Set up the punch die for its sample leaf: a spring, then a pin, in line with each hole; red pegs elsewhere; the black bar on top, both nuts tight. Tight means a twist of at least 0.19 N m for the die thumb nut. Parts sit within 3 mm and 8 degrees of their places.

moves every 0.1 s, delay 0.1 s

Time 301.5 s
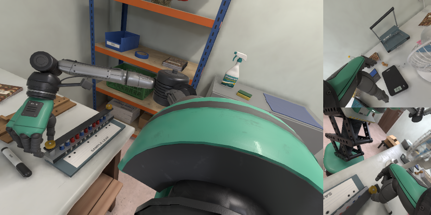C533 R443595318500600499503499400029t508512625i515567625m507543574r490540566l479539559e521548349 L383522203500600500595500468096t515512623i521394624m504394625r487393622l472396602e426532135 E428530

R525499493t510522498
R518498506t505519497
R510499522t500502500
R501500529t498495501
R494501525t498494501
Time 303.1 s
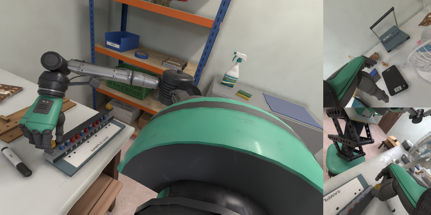C533 R444595322500600498503498400014t515526624i515568626m507543574r490540566l479539559e523548350 L383522203500600500595500468096t515512623i521394624m504394625r487393622l472396602e426532135 E428530

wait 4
R500489500t500496500i500504499
R499481500
R492485502i500503500
R486498503
R488509503e488502499
R495514502
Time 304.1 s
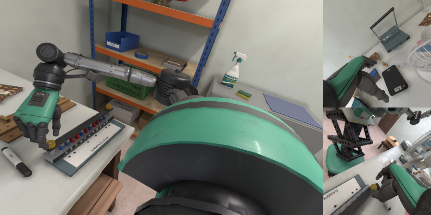C533 R441591323500600498503498400020t515522624i515571625m507543574r490540566l479539559e518548349 L383522203499600500595501468096t515512623i521394624m504394625r487393622l472396602e426532135 E428530

R500511501
R501506500
hold
hold
hold
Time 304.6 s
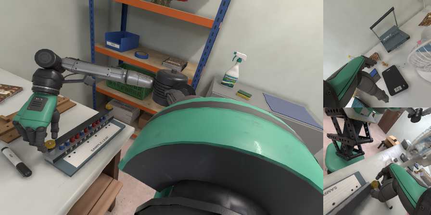C533 R440595323500600498503498400020t515522624i515571625m507543574r490540566l479539559e518549349 L383522203500600500595500468096t515512623i521394624m504394625r487393622l472396602e426532135 E428530

R501502500t500503500i500497500
R502503500t500509500i500491500
Rt500504500i500494500
Rt501512497i502488496m500500499r500500499l500500499
R500500499t503528490i505473489m500500497r500500497l500500498
Rt506541480i508461479l501500497
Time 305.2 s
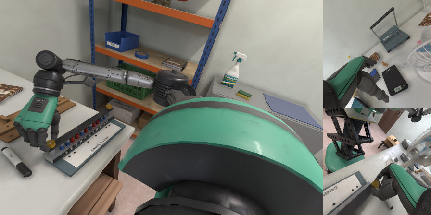C533 R441596323500600498503498400009t515530624i516564625m507543573r490540566l478540559e519549349 L383522203500600500595500468096t515512623i521394624m504394625r487393622l472396602e426532135 E428530

Rt506542478i504461477m500500497r500500497
Rm500500497r500500497l501501498
Rt510542478m500500497r500500497l500500498
Rt511542477i506462478m500500497r500500497l500500498
Rm500500497r500500497l500500498
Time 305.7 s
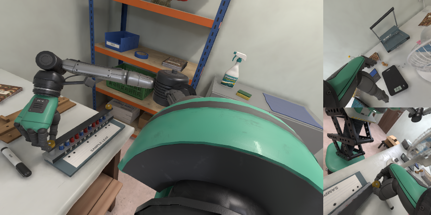C533 R441596323500600498503498400006t511531623i517562624m507544568r490540561l479540555e519549349 L383522203499600500595501468096t515512623i521394624m504394625r487393622l472396602e426532135 E428530

hold
Rt511541477m500500497r500501498l500501498
hold
hold
Ri507462478m500501499r499501499l500501499
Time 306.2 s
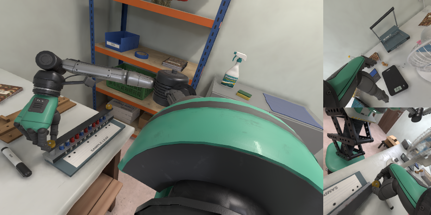C533 R441596323500600498503498400007t516531623i517562624m507544564r490541558l478541552e519549349 L383522203500600500595500468096t515512623i521394624m504394625r487393622l472396602e426532135 E428530

hold
R500500499500501500500
R500500499500503500500t505541477m500501499r500501499
R500499500500506500500
R500500500500509500500
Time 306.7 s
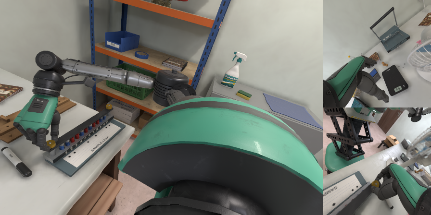C533 R440596323500600498501498400007t518531624i516562624m507545563r490542556l478542551e520549349 L383522203500600500595500468096t515512623i521394624m504394625r487393622l472396602e426532135 E428530

R500500499500511500500
R500500499500512500500
R500500499500512500500
R500500499500512500500
R500500499500510501500
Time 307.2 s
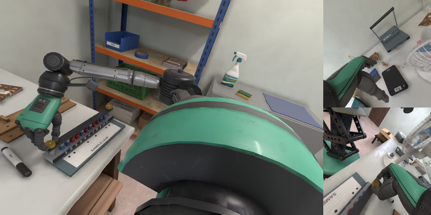C533 R440596323500600498482498402007t517531623i516562624m507545562r490542556l478542551e525547350 L383522203500600500595500468096t515512623i521394624m504394625r487393622l472396602e426532135 E428530

hold
R500500500500502500500
hold
hold
R499500499500504500500
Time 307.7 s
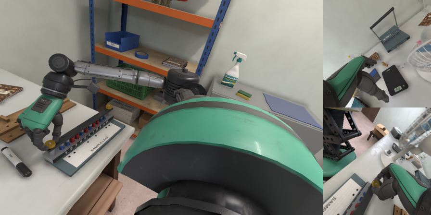C533 R441596323500600498475498403007t516531623i516562624m507545562r490542556l478542551e526547350 L383522203500600500595500468096t515512623i521394624m504394625r487393622l472396602e426532135 E428530

R499500499500508500500
R499500499500511500500
R500500499500512501500
R500500499501512501500
R499500499501512500500
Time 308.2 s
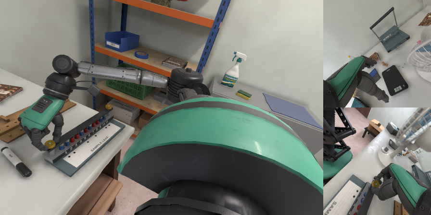C533 R441596323499600498462498408007t515531623i516562624m507545562r490542556l478542551e531545350 L383522203500600500595500468096t515512623i521394624m504394625r487393622l472396602e426532135 E428530

R499500500500512500500
R499500500500512500500
R499499500500511500500
R498499500500509500500
R498499500500506501500
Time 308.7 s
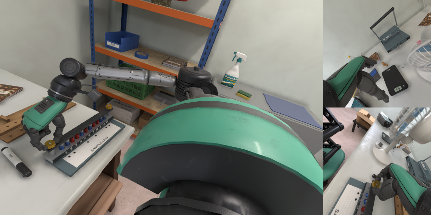C533 R441596323500600499445499416007t512531623i516562624m507545562r490542556l478542551e535543349 L383522203500600500595500468096t515512623i521394624m504394625r487393622l472396602e426532135 E428530

hold
hold
R498499500500504500500
R498499500500508500500
R498499500500511500500
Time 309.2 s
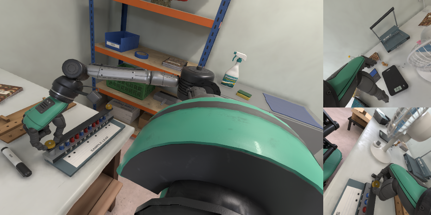C533 R441596323499600498440498420007t512531623i517562624m507545562r490542556l478542551e536542349 L383522203499600500595501468096t515512623i521394624m504394625r487393622l472396602e426532135 E428530

R498499501500511501500t513541478i507463479r500501499
hold
hold
R498499501501501500500
hold
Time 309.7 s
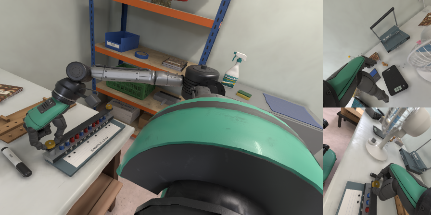C533 R441596323499600498432498427007t512531623i517562624m507545562r490543556l478542551e538541349 L383522203499600500595501468096t515512623i521394624m504394625r487393622l472396602e426532135 E428530

hold
hold
R498499501500505500500t513541478i507464480
R498499501500509500500
R499499501500511501500
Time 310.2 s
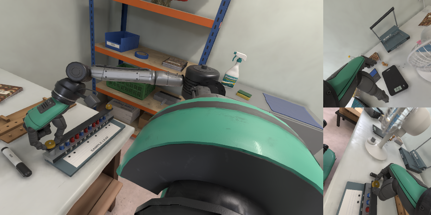C533 R441596323499600498428498430008t513531623i516562624m507545562r490543556l478542551e539540349 L383522203500600500595500468096t515512623i521394624m504394625r487393622l472396602e426532135 E428530

R499499501500510501500
R499499501501507500500
R498499501501504500500
Rt514541478i507464481
hold
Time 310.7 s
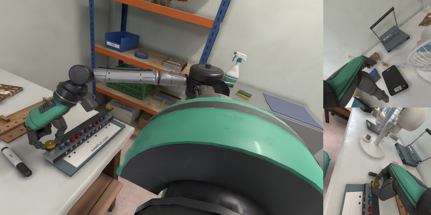C533 R441596323499600499422498437008t512531623i516562624m507545562r490543556l478542551e541539348 L383522203499600500595501468096t515512623i521394624m504394625r487393622l472396602e426532135 E428530

hold
R499500501t508523492i503480493
R500500500500500500500t499500500i500499500
Rt500499500i500501500
R500499500500501500500t500499500i499501500
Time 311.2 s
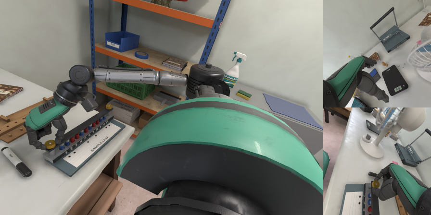C533 R441596323499600499423498437011t511529624i517564625m507545562r490543556l478542551e541539348 L383522203500600500595500468096t515512623i521394624m504394625r487393622l472396602e426532135 E428530

Rt501499500i500502500
R500498500t501498500i500502500
R500496500t502490500i499510500m500499504r500499504l501498502
R500493500t502486500i499515500m500498507r500499503l501497503
R500486500t502489500i499512500m500498507r500498506l500498505
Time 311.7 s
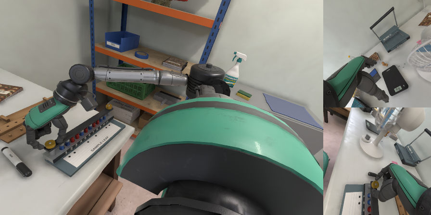C533 R441595323499600499422498438025t513519624i516574625m507544566r490542558l479540553e542539348 L383522203500600500595500468096t515512623i521394624m504394625r487393622l472396602e426532135 E428530

R500477500i499505500m499500506r500499504
R502464499m499500505l500500502
R505454498499500501500r500500502l501500502
R511449495m500500502r500500502
R518452491498500502500r500500502
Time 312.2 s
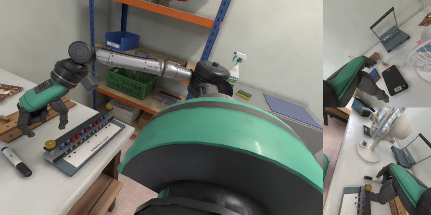C533 R443577322497600498422497438032t515514624i515579625m506543574r490541563l479539557e544536348 L383522203500600500595500468096t515512623i521394624m504394625r487393622l472396602e426532135 E428530

R526462486r500500502l500500502
R531473484499500501500
R528485485499500500500e529490488
R521493489r500499501e522494490
R511499494499500500500e510500495
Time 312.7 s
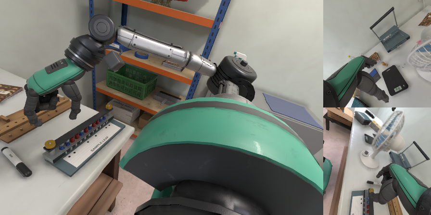C533 R455564315495600497422494438033t515514624i515579625m506543574r490541566l478539559e557530342 L383522203500600500595500468096t515512623i521394624m504394625r487393622l472396602e426532136 E428530

R504500498499500500500e504500498
hold
hold
hold
hold
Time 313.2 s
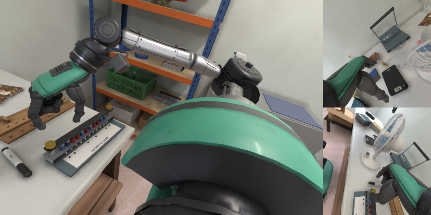C533 R456565315495600496422494438033t515514624i515579625m506543574r490540566l479539559e558531342 L383523203500600500595500468096t515512623i521394624m504394625r487393622l472396602e426533135 E428530

R500500500
hold
hold
hold
hold
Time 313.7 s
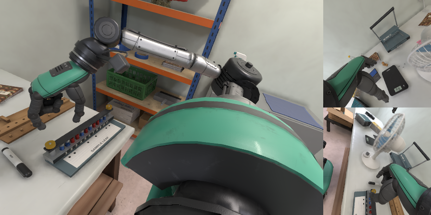C533 R456565315495600496422494438033t515514624i515579625m506543574r490540566l479539559e558531342 L383523203500600500595500468096t515512623i521394624m504394625r487393622l472396602e426533135 E428530

done
